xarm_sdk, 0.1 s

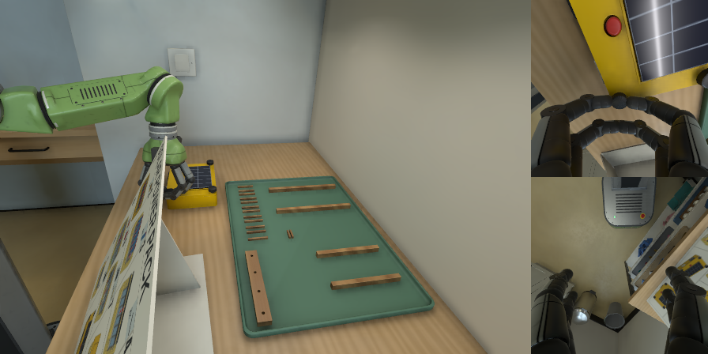R 377 -91 1058, 0 0 -100, 0 100 0, 126, tips 18 -74 147, 18 74 147, -18 74 147, -18 -74 147. L 185 451 843, 9 -13 -99, 81 59 0, 15, tips 18 15 129, 18 -16 129, -18 -5 128, -18 5 128. Base. Camera 743 175 1237, -58 65 -49, 73 68 5
right.set_servo_cartesian([377.5, -91.2, 1057.7, -180.0, -0.1, 180.0])
right.set_gripper_position(850)
right.move_thumb(18.4, -73.9, 146.7)
right.move_index(18.4, 73.7, 146.7)
right.move_middle(-18.4, 73.7, 146.7)
right.move_ring(-18.4, -73.7, 146.7)
left.set_servo_cartesian([184.8, 450.8, 843.2, 179.9, 9.2, 125.8])
left.set_gripper_position(101)
left.move_thumb(17.9, 15.1, 129.4)
left.move_index(18.4, -16.0, 129.5)
left.move_middle(-18.4, -5.1, 128.3)
left.move_ring(-18.4, 5.1, 128.4)
base.move(0.0, 0.0, 0.0)

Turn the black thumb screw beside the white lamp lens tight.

right.set_servo_cartesian([377.3, -91.3, 1057.7, -179.9, -0.1, 180.0])
right.move_ring(-18.4, -73.6, 146.7)
left.set_servo_cartesian([181.5, 448.9, 843.7, 180.0, 9.2, 113.3])
left.set_gripper_position(0)
left.move_thumb(18.3, -2.9, 118.2)
left.move_index(18.4, 11.0, 111.5)
left.move_middle(-18.4, 18.9, 109.4)
left.move_ring(-18.4, -19.0, 109.5)
base.move(0.0, 0.1, 0.0)
